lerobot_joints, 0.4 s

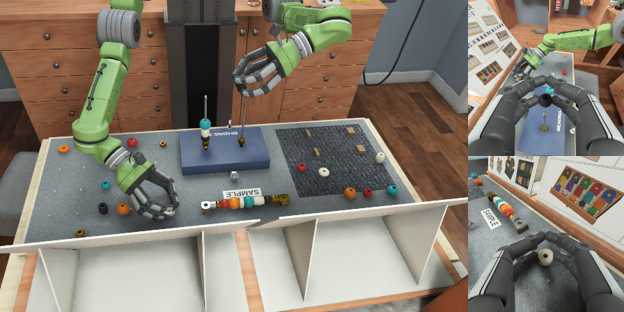R joints 15 21 35 17 87 -70 14, 706 -156 36, 57 67 -47, 76 -65 0, 0, tips 18 -7 146, 18 6 146, -18 19 147, -18 -21 146. L joints 8 -20 80 51 105 -121 62, 520 33 254, 15 -87 -47, -98 -17 0, 0, tips 18 7 146, 18 -6 146, -18 -18 146, -18 17 146. Torso joints 800. Base. Camera 1249 -132 757, -69 16 -71, 16 99 6
{"right_j1.pos": 14.9, "right_j2.pos": 20.6, "right_j3.pos": 34.6, "right_j4.pos": 17.1, "right_j5.pos": 86.8, "right_j6.pos": -70.3, "right_j7.pos": 14.1, "right_grip.pos": 0, "right_thumb_x.pos": 18.4, "right_thumb_y.pos": -7.1, "right_thumb_z.pos": 146.0, "right_index_x.pos": 18.4, "right_index_y.pos": 6.2, "right_index_z.pos": 145.9, "right_middle_x.pos": -18.4, "right_middle_y.pos": 19.2, "right_middle_z.pos": 146.7, "right_ring_x.pos": -18.4, "right_ring_y.pos": -20.8, "right_ring_z.pos": 146.4, "left_j1.pos": 7.7, "left_j2.pos": -20.1, "left_j3.pos": 80.4, "left_j4.pos": 51.1, "left_j5.pos": 104.6, "left_j6.pos": -121.2, "left_j7.pos": 61.8, "left_grip.pos": 0, "left_thumb_x.pos": 18.4, "left_thumb_y.pos": 6.5, "left_thumb_z.pos": 145.9, "left_index_x.pos": 18.4, "left_index_y.pos": -6.5, "left_index_z.pos": 146.2, "left_middle_x.pos": -18.4, "left_middle_y.pos": -17.9, "left_middle_z.pos": 146.4, "left_ring_x.pos": -18.4, "left_ring_y.pos": 16.9, "left_ring_z.pos": 146.3, "t1.pos": 799.8, "forward.pos": 0.0, "left.pos": 0.0, "turn_left.pos": 0.0}

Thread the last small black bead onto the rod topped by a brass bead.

{"right_j1.pos": 14.9, "right_j2.pos": 20.8, "right_j3.pos": 34.4, "right_j4.pos": 16.9, "right_j5.pos": 86.8, "right_j6.pos": -70.2, "right_j7.pos": 14.0, "right_grip.pos": 0, "right_thumb_x.pos": 18.4, "right_thumb_y.pos": -5.5, "right_thumb_z.pos": 145.1, "right_index_x.pos": 18.4, "right_index_y.pos": 3.0, "right_index_z.pos": 144.2, "right_middle_x.pos": -18.4, "right_middle_y.pos": 14.0, "right_middle_z.pos": 144.5, "right_ring_x.pos": -18.4, "right_ring_y.pos": -14.8, "right_ring_z.pos": 144.8, "left_j1.pos": 9.5, "left_j2.pos": -20.7, "left_j3.pos": 79.5, "left_j4.pos": 50.8, "left_j5.pos": 105.5, "left_j6.pos": -122.3, "left_j7.pos": 60.0, "left_grip.pos": 0, "left_thumb_x.pos": 18.3, "left_thumb_y.pos": 3.7, "left_thumb_z.pos": 144.7, "left_index_x.pos": 18.4, "left_index_y.pos": -2.8, "left_index_z.pos": 144.7, "left_middle_x.pos": -18.4, "left_middle_y.pos": -14.4, "left_middle_z.pos": 145.3, "left_ring_x.pos": -18.4, "left_ring_y.pos": 13.3, "left_ring_z.pos": 145.1, "t1.pos": 799.7, "forward.pos": 0.0, "left.pos": 0.0, "turn_left.pos": 0.0}
